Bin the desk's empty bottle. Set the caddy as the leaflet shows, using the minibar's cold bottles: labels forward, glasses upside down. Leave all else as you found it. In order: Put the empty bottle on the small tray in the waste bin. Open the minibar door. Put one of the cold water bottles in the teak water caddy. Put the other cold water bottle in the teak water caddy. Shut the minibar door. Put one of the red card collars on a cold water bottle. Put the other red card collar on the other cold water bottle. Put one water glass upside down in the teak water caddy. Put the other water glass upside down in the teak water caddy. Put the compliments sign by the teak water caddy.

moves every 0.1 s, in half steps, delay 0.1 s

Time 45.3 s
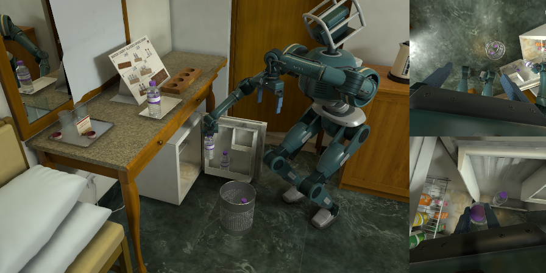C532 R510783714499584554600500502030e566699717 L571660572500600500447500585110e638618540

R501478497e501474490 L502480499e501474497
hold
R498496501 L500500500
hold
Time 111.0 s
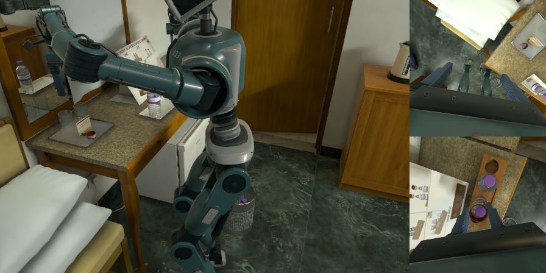C532 R461643739496597526599500516039e494592657 L393607499500600500497500600110e434563437

R502534484499500498500
R500534488
R498532494
R502530499
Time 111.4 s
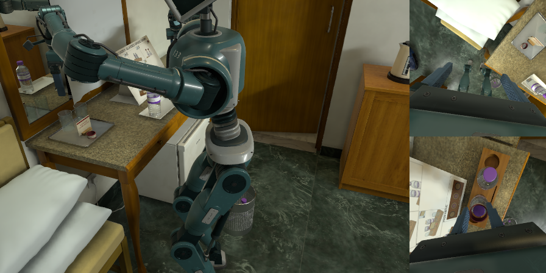C532 R461650736497597525599499516039e499591657 L393607499500600500497500600110e434563437

R500528500
R500526500
R498522501
R500512500
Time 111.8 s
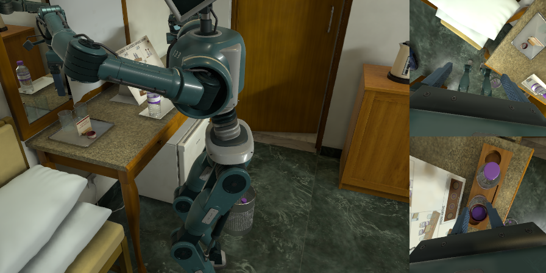C532 R461656736497597525599499515039e498592657 L393607499500600500497500600110e434563437

hold
hold
hold
R500500500500500500517
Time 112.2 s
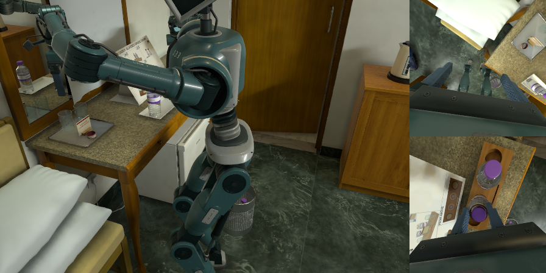C532 R461658736497597525599499515039e498592657 L393607499500600500497500600110e434563437

hold
hold
hold
hold
